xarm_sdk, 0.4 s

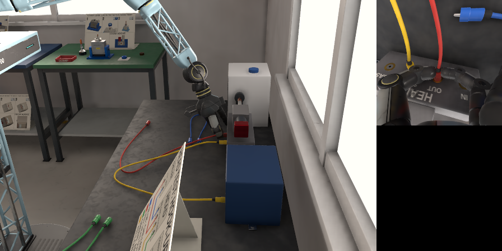R 900 145 49, 38 -19 -91, 0 98 -20, 7, tips 0 -18 156, 30 126 155, 0 12 158, -30 126 155. Camera 910 -1201 749, -9 90 -43, 100 9 -4
arm.set_servo_cartesian([899.8, 145.0, 49.0, -167.5, 21.6, -175.3])
arm.set_gripper_position(41)
arm.move_thumb(0.0, -18.2, 156.1)
arm.move_index(30.3, 126.2, 155.5)
arm.move_middle(0.0, 12.4, 158.5)
arm.move_ring(-30.3, 125.7, 155.1)

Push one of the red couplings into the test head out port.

arm.set_servo_cartesian([897.5, 145.8, 51.1, -167.6, 21.5, -175.2])
arm.set_gripper_position(0)
arm.move_thumb(0.0, 0.0, 145.1)
arm.move_index(30.3, 126.0, 155.7)
arm.move_middle(0.0, -15.9, 138.4)
